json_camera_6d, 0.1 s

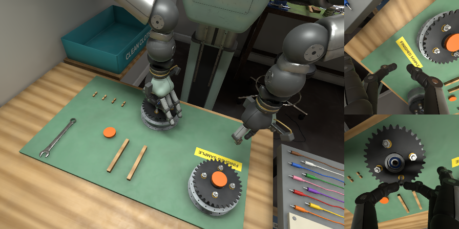R -52 -29 693, -10 65 76, 78 52 -34, 7, tips 0 -14 128, 23 82 143, 0 11 130, -23 86 142. L 221 72 602, -10 64 76, -86 33 -39, 21, tips 0 20 145, 23 -103 129, 0 -18 146, -23 -101 131. Base. Camera 626, 10 -64 -76
{"right": {"position": [-0.052, -0.029, 0.693], "rotation": [0.612, -0.560, 0.558, 0.784, 0.519, -0.340], "gripper": 0.007, "thumb": [0.000, -0.014, 0.128], "index": [0.023, 0.082, 0.143], "middle": [0.000, 0.011, 0.130], "ring": [-0.023, 0.086, 0.142]}, "left": {"position": [0.221, 0.072, 0.602], "rotation": [0.497, 0.696, -0.518, -0.862, 0.327, -0.388], "gripper": 0.021, "thumb": [0.000, 0.020, 0.145], "index": [0.023, -0.103, 0.129], "middle": [0.000, -0.018, 0.146], "ring": [-0.023, -0.101, 0.131]}, "base": [0.000, 0.000, 0.000]}

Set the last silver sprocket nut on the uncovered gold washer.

{"right": {"position": [-0.052, -0.028, 0.696], "rotation": [0.613, -0.563, 0.555, 0.784, 0.520, -0.339], "gripper": 0.000, "thumb": [0.000, -0.011, 0.127], "index": [0.023, 0.082, 0.143], "middle": [0.000, 0.008, 0.128], "ring": [-0.023, 0.091, 0.138]}, "left": {"position": [0.221, 0.073, 0.602], "rotation": [0.497, 0.696, -0.518, -0.862, 0.327, -0.388], "gripper": 0.021, "thumb": [0.000, 0.020, 0.145], "index": [0.023, -0.103, 0.129], "middle": [0.000, -0.018, 0.147], "ring": [-0.023, -0.104, 0.128]}, "base": [0.000, 0.000, 0.000]}
